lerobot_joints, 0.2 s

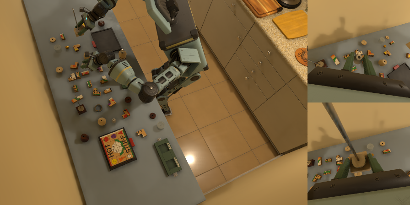R joints 135 28 -100 88 -115 57 57, 697 -98 247, 75 18 -64, 24 -97 1, 53. L joints 129 44 -89 96 -109 57 39, 673 184 252, 72 -27 -64, -35 -94 0, 27. Torso joints 408. Base. Camera 506 1076 1514, -16 -42 -90, -98 16 10
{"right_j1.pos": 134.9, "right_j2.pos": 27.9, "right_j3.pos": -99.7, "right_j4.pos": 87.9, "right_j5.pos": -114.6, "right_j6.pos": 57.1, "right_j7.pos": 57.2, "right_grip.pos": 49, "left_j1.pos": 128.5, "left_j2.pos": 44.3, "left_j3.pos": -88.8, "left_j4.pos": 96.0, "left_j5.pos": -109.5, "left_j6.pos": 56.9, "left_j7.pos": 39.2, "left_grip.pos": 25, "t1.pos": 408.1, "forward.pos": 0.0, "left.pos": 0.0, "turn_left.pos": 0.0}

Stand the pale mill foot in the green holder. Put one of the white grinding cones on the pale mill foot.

{"right_j1.pos": 136.8, "right_j2.pos": 27.0, "right_j3.pos": -97.8, "right_j4.pos": 87.1, "right_j5.pos": -108.6, "right_j6.pos": 55.6, "right_j7.pos": 49.6, "right_grip.pos": 44, "left_j1.pos": 131.1, "left_j2.pos": 44.9, "left_j3.pos": -89.4, "left_j4.pos": 97.3, "left_j5.pos": -107.5, "left_j6.pos": 57.9, "left_j7.pos": 39.5, "left_grip.pos": 20, "t1.pos": 408.0, "forward.pos": -0.1, "left.pos": 0.2, "turn_left.pos": 0.0}
